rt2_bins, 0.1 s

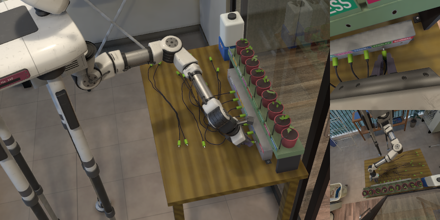R 722 -426 39, 54 -18 -82, -32 -95 0, 12. Base. Camera 37 -1233 1335, 27 64 -72, 88 -47 -10

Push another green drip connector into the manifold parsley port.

0 130 128 127 128 128 128 255 128 128 128
